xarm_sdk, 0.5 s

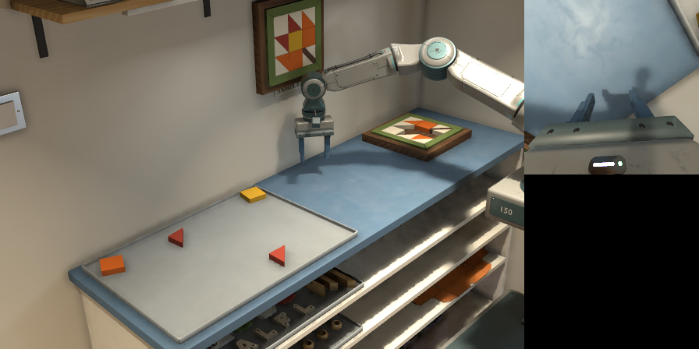R 317 -617 69, 0 0 -100, 79 -61 -1, 63. Base. Camera 1655 634 918, -60 -67 -44, -73 68 -5
arm.set_servo_cartesian([316.9, -616.9, 68.8, -179.7, -0.1, 52.2])
arm.set_gripper_position(484)
base.move(0.0, 0.0, 0.0)

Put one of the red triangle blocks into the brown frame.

arm.set_servo_cartesian([316.7, -617.0, 69.0, -179.7, -0.1, 52.3])
base.move(22.5, 0.0, 0.0)
